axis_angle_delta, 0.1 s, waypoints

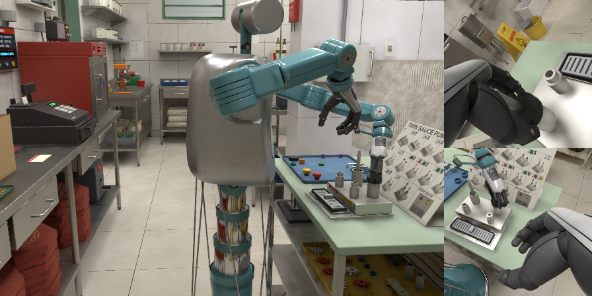R 259 -324 334, -35 43 -83, 94 13 -33, 40, tips 15 19 125, 21 74 125, 4 74 125. L 476 -122 120, 1 -2 -100, 33 94 -1, 47, tips 16 -14 124, 24 -76 126, 6 -76 126. Base. Camera -54 -1414 529, 1 97 -23, 100 -1 0

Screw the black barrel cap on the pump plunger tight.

right position: 0.0 0.1 0.0; rotation: 0.00 -0.08 1.00 0.3; gripper: 4.0; thumb: 0.0 0.0 -0.1; index: 0.0 -0.1 0.0; middle: 0.0 0.0 0.0
left position: 0.1 0.0 -0.2; rotation: 0.03 -0.01 1.00 12.4; gripper: 5.6; thumb: 0.0 0.4 0.0; index: 0.0 -0.7 0.0; middle: 0.0 -0.7 0.0
base: 0.0 0.0 0.0
